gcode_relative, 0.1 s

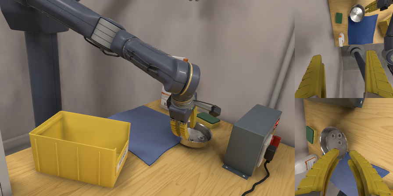R 762 -353 83, 17 46 -87, -32 -81 -49, 26. L 693 -44 507, 0 0 -100, -48 -88 0, 110. Camera 718 -1006 439, -14 92 -37, 98 18 9

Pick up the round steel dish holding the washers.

T1 G91 G1 X0.2 Y0.7 Z-2.6 A0.0 B0.0 C0.0 S25.5
